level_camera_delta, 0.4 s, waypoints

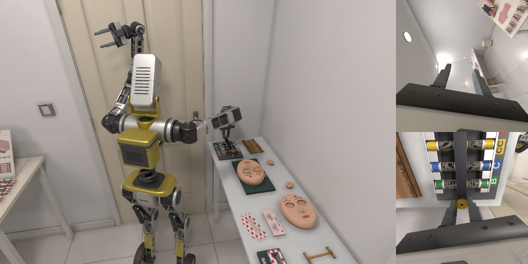R 177 897 1456, 0 100 0, -94 0 -35, 24. L -486 175 1217, -77 15 -62, 30 94 -15, 50. Base. Camera 960, -2 51 86, 100 3 0

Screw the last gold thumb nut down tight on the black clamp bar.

R500500499500502500514 L500500500
